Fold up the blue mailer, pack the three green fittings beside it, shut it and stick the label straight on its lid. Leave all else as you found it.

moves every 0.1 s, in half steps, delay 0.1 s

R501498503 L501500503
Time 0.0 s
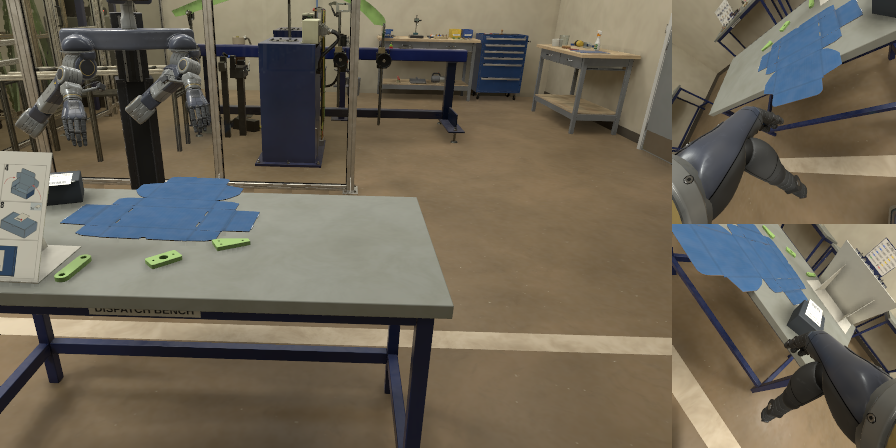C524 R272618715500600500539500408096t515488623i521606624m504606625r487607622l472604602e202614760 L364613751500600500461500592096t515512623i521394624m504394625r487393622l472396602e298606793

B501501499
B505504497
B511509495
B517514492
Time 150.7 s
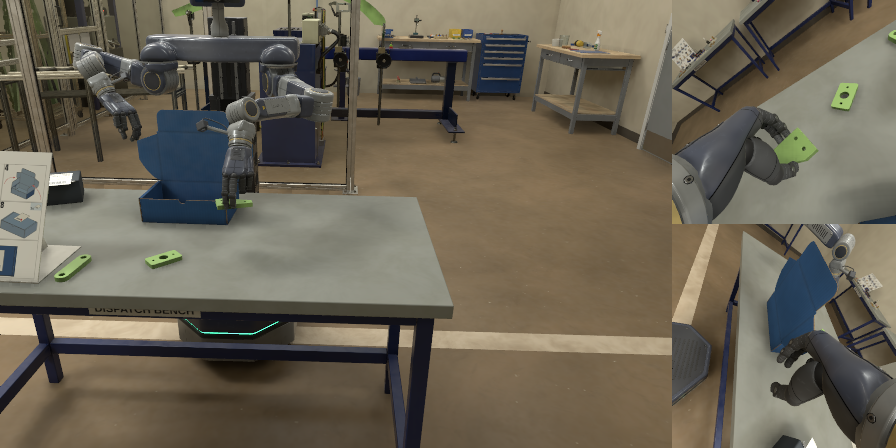C524 R335601661502600499585498448031t515524625i524570626m506570625r490540566l479539559e276549742 L434618566492600500498500600037t515481624i524427626m506431625r490458556l478458551e488572653

L534496547503564504500
L531496548503564504500
L528496549501564503500e524518524
L522498548501564503500e514514516
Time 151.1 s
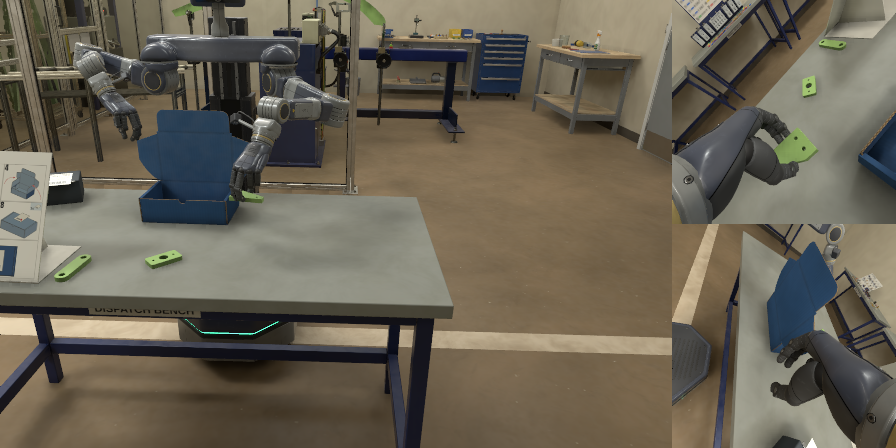C524 R335601661502600499585498448031t515524625i524570626m506570625r490540566l479539559e276549742 L441617577492600505544499590037t515481624i524427626m506431625r490458556l478458551e499578662

L514498550503564504500e503514506
L502500551503564504500e493514496
L494500549504564502500e487506491
L489500551502564501500e482500483
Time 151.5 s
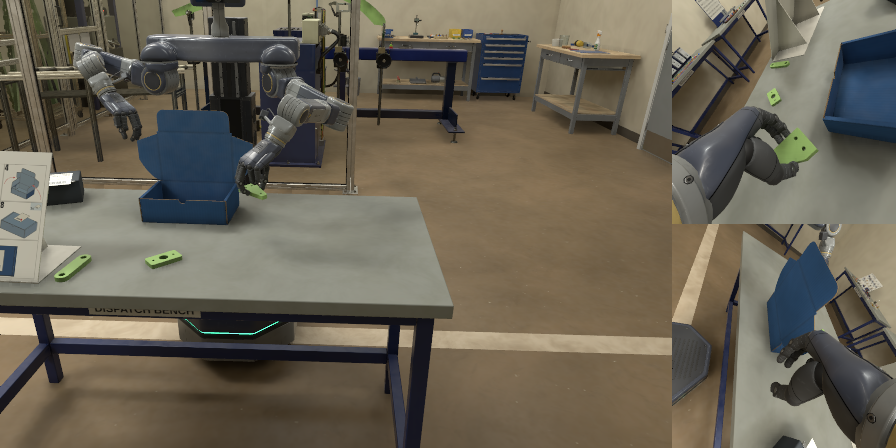C524 R335601661502600499585498448031t515524625i524570626m506570625r490540566l479539559e276549742 L444617587493599510581500559037t515481624i524427626m506431625r490458556l478458551e501581665

L488500552502564501500e480500483
L486500552504564502500e476498481
R501500503 L480500551502562501500e474496477
L466502547502550496500e475494480
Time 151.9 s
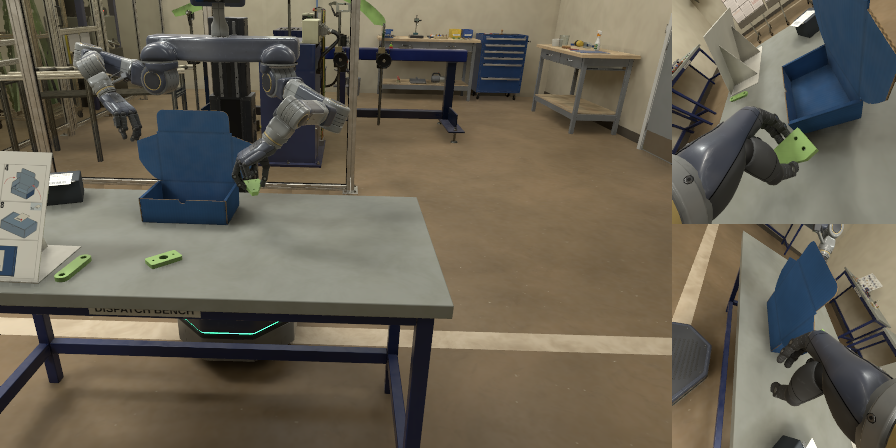C524 R335601661502600499585498448031t515524625i524570626m506570625r490540566l479539559e276549742 L441617598498599513599500515037t515481624i524427626m506431625r490458556l478458551e497582661

L445504548500538491500e475494480
L418506545498524483500e467492476
L396508542496512478500e454488467
L382510539495502475500e441484462
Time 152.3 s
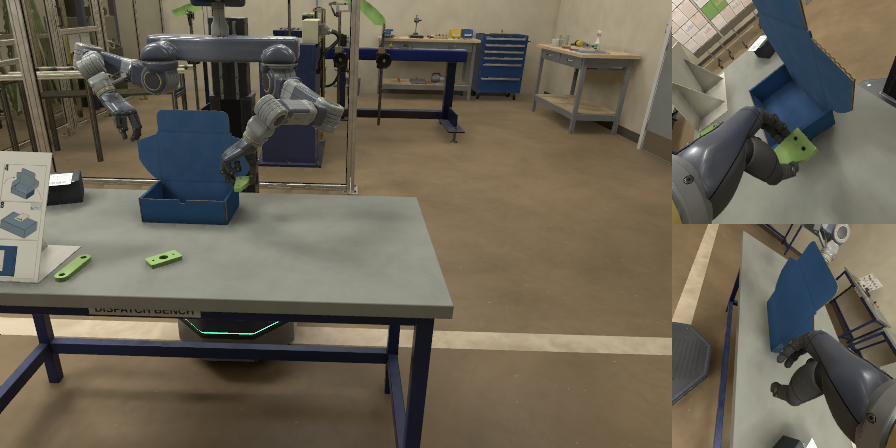C524 R335601661502600499585498448031t515524625i524570626m506570625r490540566l479539559e276549742 L430618608508599512599494485037t515481624i524427626m506431625r490458556l478458551e492580657

L385510537495498475500e432480462
L428504525497498485500
L476500510
hold
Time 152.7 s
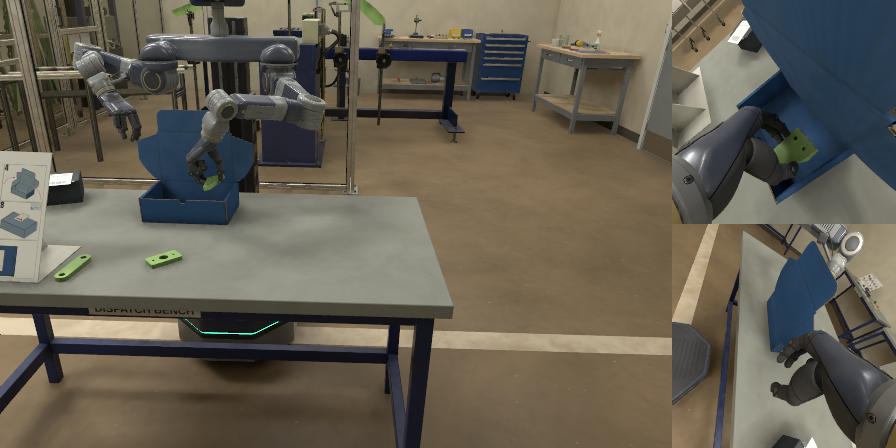C524 R334601661502600499585498448031t515524625i524570626m506570625r490540566l479539559e276549742 L408620615525596509596477484037t515481624i524427626m506431625r490458556l478458551e480577650

hold
hold
hold
L502540501
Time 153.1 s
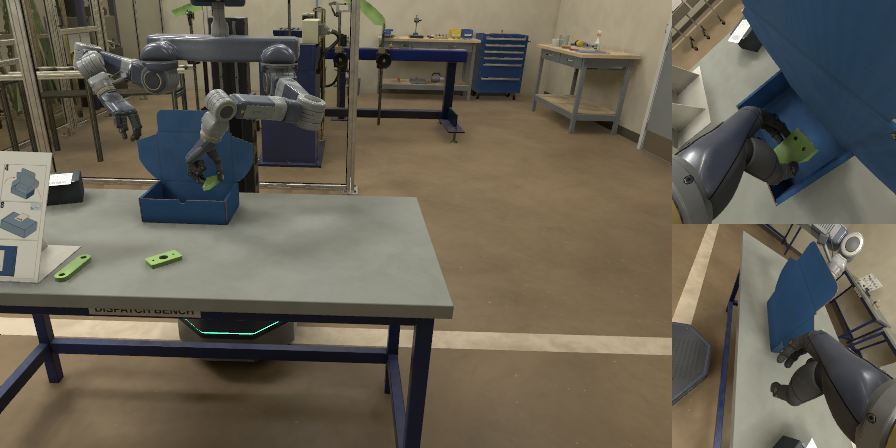C524 R335601661502600499585498448031t515524625i524570626m506570625r490540566l479539559e276549742 L408620615525596509596477485037t515481624i524427626m506431625r490458556l478458551e480577650

L504580502
L504590502e497544510
L502580501e498532508
L501558503
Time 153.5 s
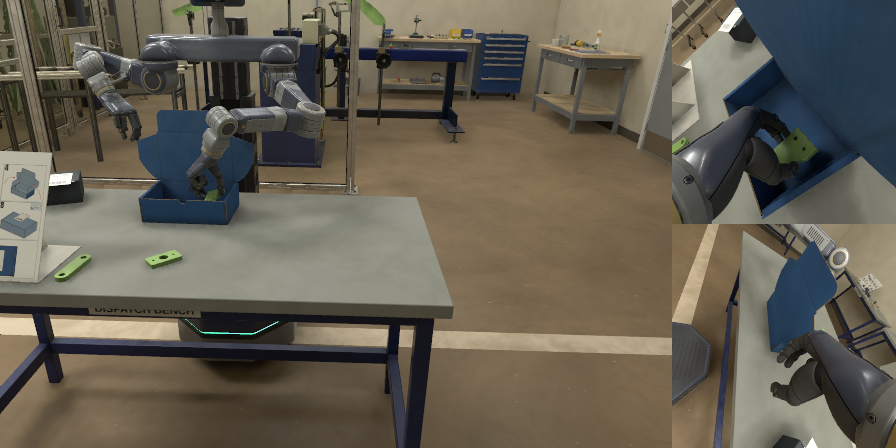C524 R335601661502600499585498448031t515524625i524570626m506570625r490540566l479539559e276549742 L409634615525596509596477485037t515481624i524427626m506431625r490458556l478458551e479584652

L501534503
L501514503
hold
hold
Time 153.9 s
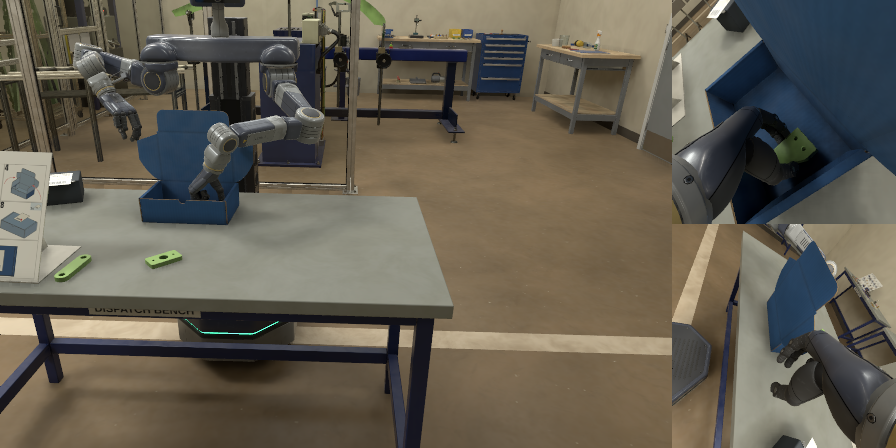C524 R335601661502600499585498448031t515524625i524570626m506570625r490540566l479539559e276549742 L409643615525596509596477485037t515481624i524427626m506431625r490458556l478458551e479588653

hold
L502498501t501489498i499505499m500505498
Lt500499500i500501500m500501500
Lt500501500i500498500m500499500
Lt500502500i500497500m500497500
Lt500503500i500496500m500496500
Lt500504500i500496500m500491500r500501502l500501501
Lt500502500m500493500r500503503l501503503
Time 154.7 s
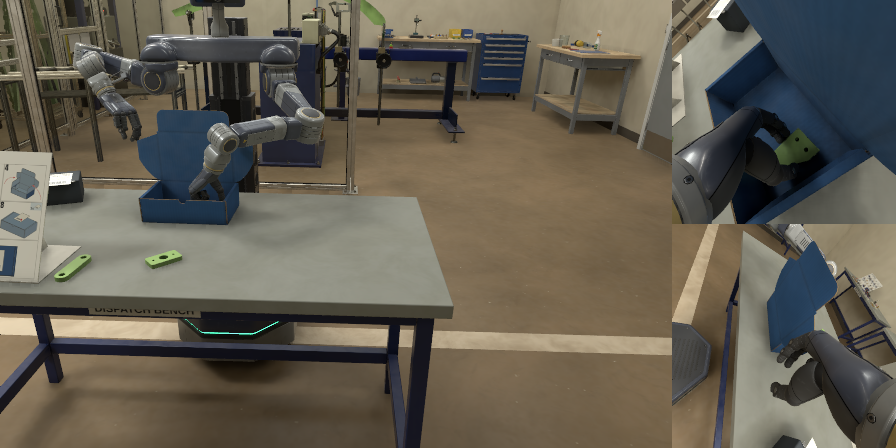C524 R335601661502600499585498448031t515524625i524570626m506570625r490540566l479539559e276550742 L409643615524597509596477485043t515484625i524424626m507428626r490458556l478458551e479588653

Lt500499500m500494500r500501506l500501504
Lt500499500m500496500r500501504l500501503
Lt500499500m500496500r500500503l500499504
Lr500500502l501501504
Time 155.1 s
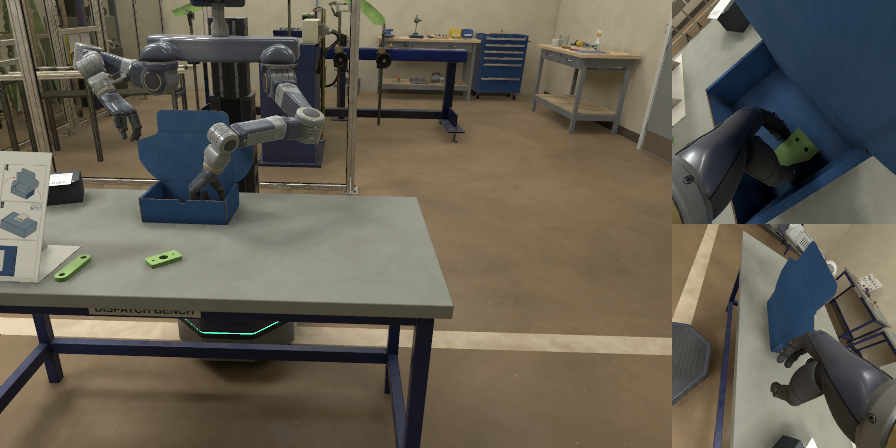C524 R335601661502600499585498448031t515524625i524570626m506570625r490540566l479539559e276550742 L409643615524597509596477485048t515485625i524421626m507423625r490460561l478460555e479588653

Lr500500502l501501504
Lr500500502
Lr500500502
L501498503r500500502
Lm499497501
